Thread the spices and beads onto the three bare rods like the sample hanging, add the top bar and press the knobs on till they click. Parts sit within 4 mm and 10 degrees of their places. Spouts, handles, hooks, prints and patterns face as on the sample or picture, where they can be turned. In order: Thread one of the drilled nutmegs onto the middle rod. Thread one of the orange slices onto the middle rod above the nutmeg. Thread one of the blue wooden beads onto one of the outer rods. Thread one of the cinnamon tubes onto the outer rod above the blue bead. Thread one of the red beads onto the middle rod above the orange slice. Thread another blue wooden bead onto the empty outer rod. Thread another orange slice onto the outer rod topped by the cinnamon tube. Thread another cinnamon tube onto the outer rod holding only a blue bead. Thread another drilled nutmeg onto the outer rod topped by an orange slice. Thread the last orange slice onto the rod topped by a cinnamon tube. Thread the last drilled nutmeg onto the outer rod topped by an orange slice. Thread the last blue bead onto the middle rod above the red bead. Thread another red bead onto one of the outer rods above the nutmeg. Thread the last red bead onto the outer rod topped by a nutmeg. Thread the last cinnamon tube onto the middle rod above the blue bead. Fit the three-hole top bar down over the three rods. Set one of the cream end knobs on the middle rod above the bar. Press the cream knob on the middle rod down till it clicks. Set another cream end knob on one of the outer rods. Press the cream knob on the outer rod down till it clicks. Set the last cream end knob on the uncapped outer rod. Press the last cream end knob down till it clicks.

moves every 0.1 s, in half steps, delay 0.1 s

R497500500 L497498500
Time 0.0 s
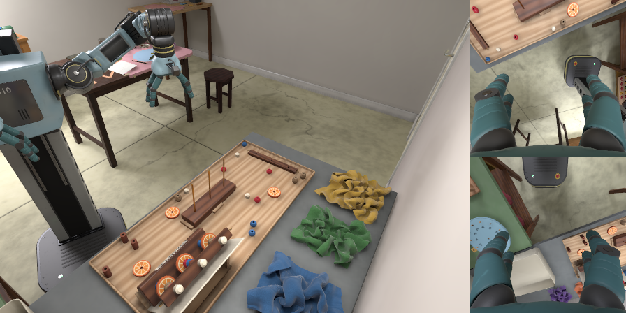C539 R363606373500600500587500550112t519434631i519566631m481566631r481434631e289564359 L450601451500600500413500450112t519566631i519434631m481434631r481566631e413567515

B501503502
B504509507
B509518514
B514528521
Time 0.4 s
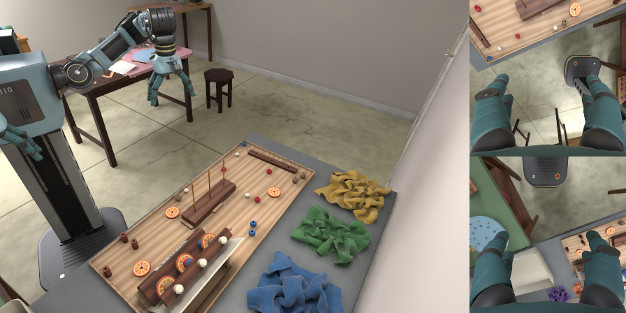C539 R371606375500600500585500552112t519434631i519566631m481566631r481434631e296564359 L455601455500600500415500448112t519566631i519434631m481434631r481566631e417567518

R508500503 B517537528
B520544533
B522549537
B524554540
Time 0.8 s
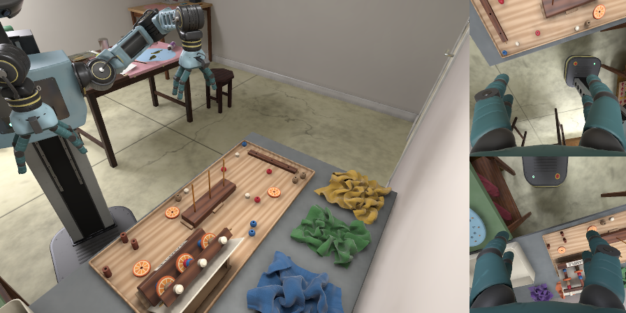C539 R398606383500600500580500560112t519434631i519566631m481566631r481434631e326564361 L474601471500600500420500440112t519566631i519434631m481434631r481566631e431567530

B524557542
B525558544
B525557544
B525555542
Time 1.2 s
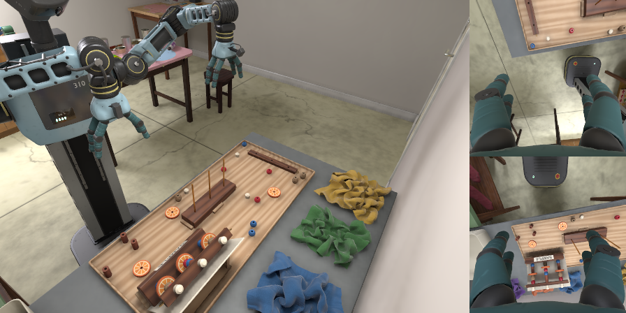C539 R435606400500600500571500570112t519434631i519566631m481566631r481434631e366564368 L499602497500600500429500430112t519566631i519434631m481434631r481566631e447567550

B523552539
B521548535
B518541531
B515533526
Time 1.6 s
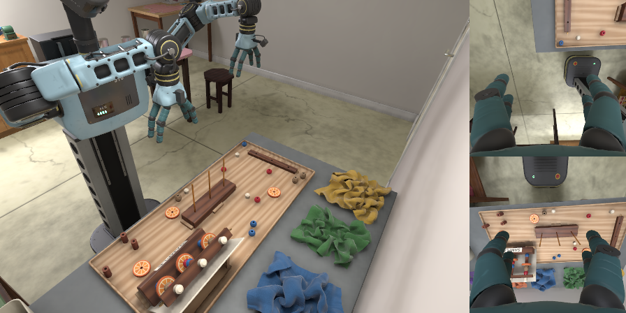C539 R464606418499600500563500577112t519434631i519566631m481566631r481434631e399564378 L517602521499600500437500423112t519566631i519434631m481434631r481566631e459567568

B512525519
B508516512
hold
hold
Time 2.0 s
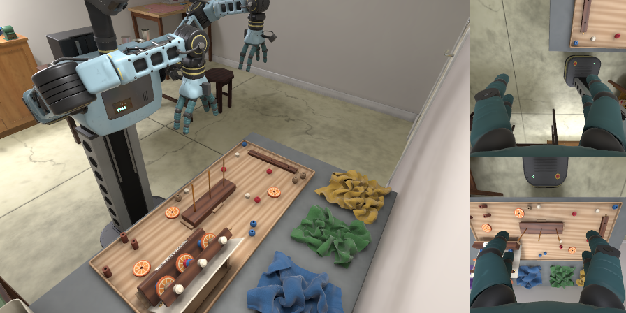C539 R474606425499600500560501580112t519434631i519566631m481566631r481434631e410564382 L523602530499600500440500420112t519566631i519434631m481434631r481566631e463567575

L491496498
hold
hold
hold
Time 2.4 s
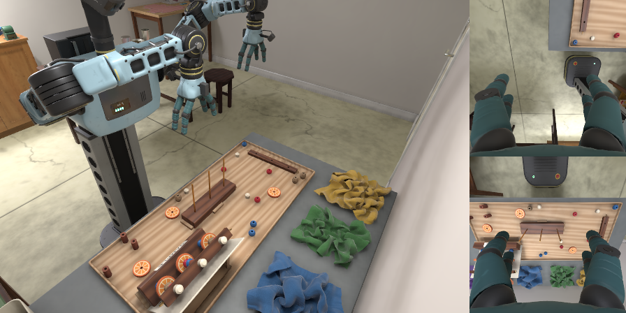C539 R473606424500600500560500580112t519434631i519566631m481566631r481434631e410564383 L522601530500600500440500420112t519566631i519434631m481434631r481566631e463567575

hold
hold
hold
hold
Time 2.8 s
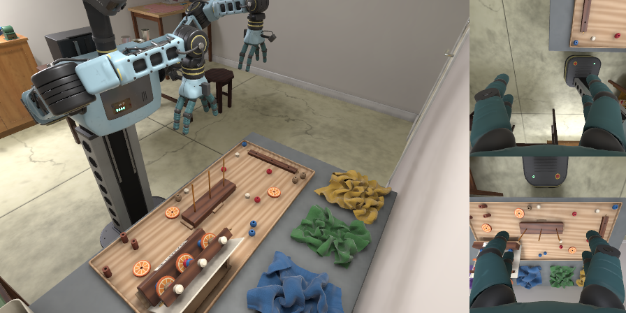C539 R473606424500600500560500580112t519434631i519566631m481566631r481434631e410564382 L522601530500600500440500420112t519566631i519434631m481434631r481566631e463567575

hold
L509488515e498486493
L519474530e493470487
L533456549e491452475
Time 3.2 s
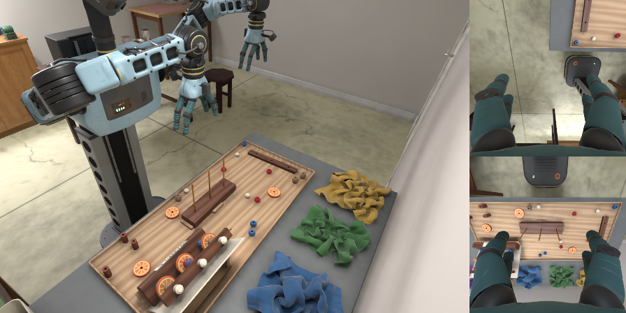C539 R473606424500600500560500580112t519434631i519566631m481566631r481434631e410564383 L524599532500600500440500420112t519566631i519434631m481434631r481566631e462564574

L542446560e496448466
L550442566e505452461
L548444562e517466465
L534456547
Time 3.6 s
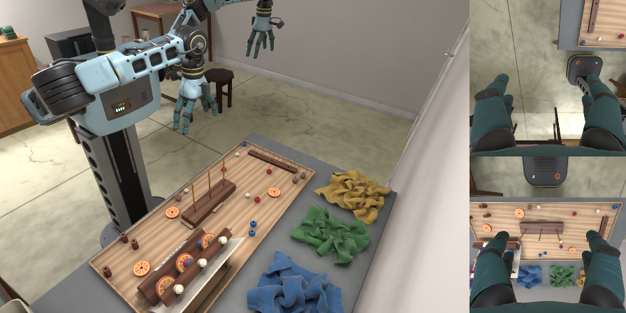C539 R473606424500600500560500580112t519434631i519566631m481566631r481434631e410564383 L532590544499600499440499420112t519566631i519434631m481434631r481566631e463556568

L519474530
L507488513
L499494504
hold
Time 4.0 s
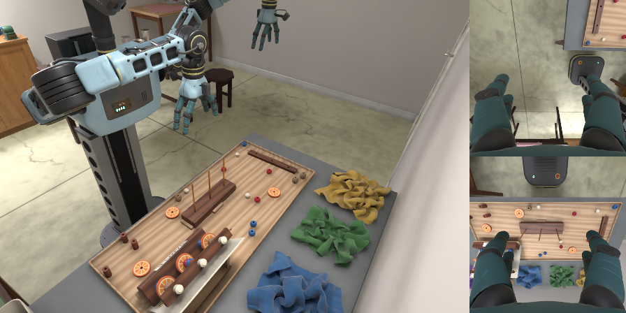C539 R473606424500600500560500580112t519434631i519566631m481566631r481434631e410564382 L535586548500600500440500420112t519566631i519434631m481434631r481566631e465555566

hold
hold
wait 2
L496496499
hold
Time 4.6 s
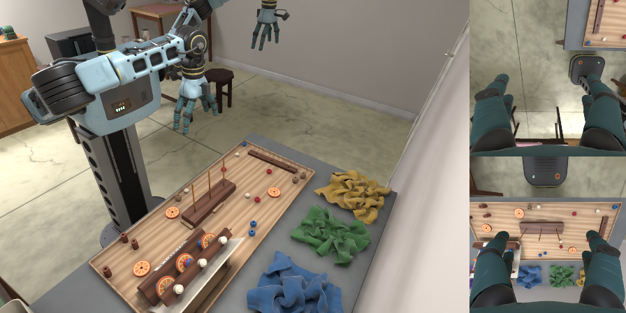C539 R473606424500600500560500580112t519434631i519566631m481566631r481434631e410564382 L535586548500600500440500420112t519566631i519434631m481434631r481566631e465555566

hold
L496498499
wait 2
L501488506
L506474512
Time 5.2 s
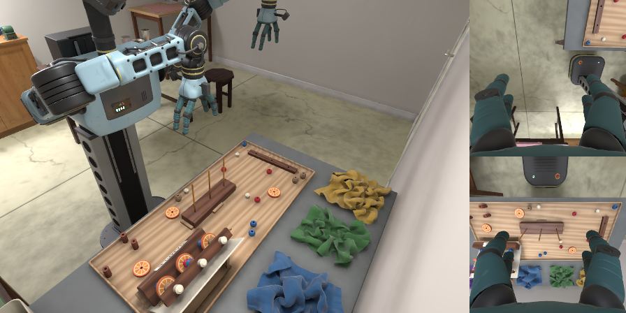C539 R473606424500600500560500580112t519434631i519566631m481566631r481434631e410564382 L535586548500600500440500420112t519566631i519434631m481434631r481566631e465555566

L511456521
L518446526
L519442530
L519446528
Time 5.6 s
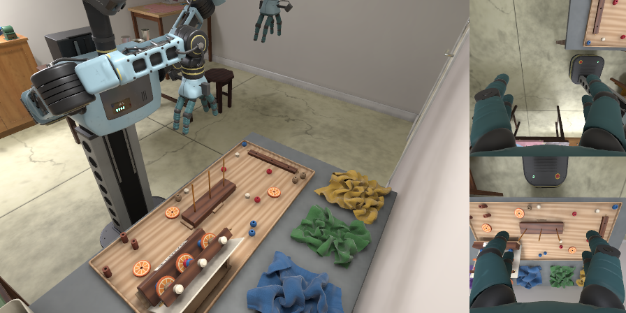C539 R473606424500600500560500580112t519434631i519566631m481566631r481434631e410564382 L539577552499600500440499420112t519566631i519434631m481434631r481566631e469552560

L514458521
L506474512
L501488506
hold
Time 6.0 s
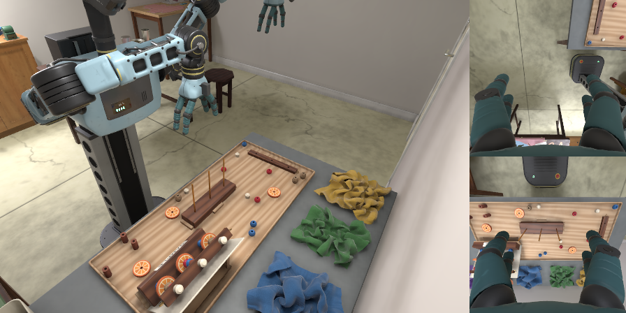C539 R473606424500600500560500580112t519434631i519566631m481566631r481434631e410564382 L541571555499600500440499420112t519566631i519434631m481434631r481566631e473551555

hold
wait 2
L498498496498498499500
L502502491494494495500
L508506483487486490500e494502508
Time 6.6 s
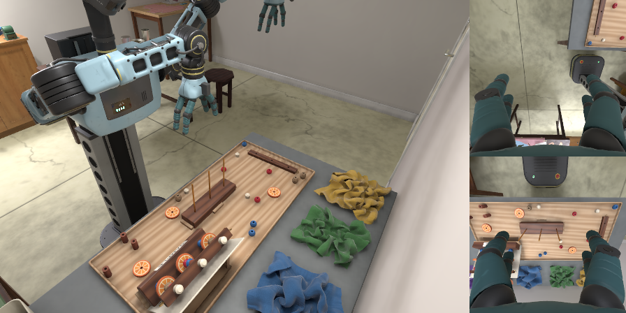C539 R473606424500600500560500580112t519434631i519566631m481566631r481434631e410564382 L542571555501600499441499419112t519566631i519434631m481434631r481566631e473551556

L514510473475476486500e487502513
L519510459465464483500e482504519
L525508446452454483500e479508527
L528504431439444488500e477512533
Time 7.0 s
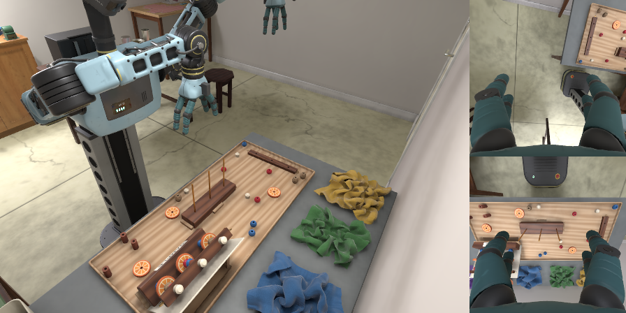C539 R473606424500600500560500580112t519434631i519566631m481566631r481434631e410564383 L546573548512597481458487410112t519566631i519434631m481434631r481566631e469551559

L527498420422432495500e473516538
L526486411407424506500e467522543
L524472407392416522500e466528544
L522454410377412541500e466532547
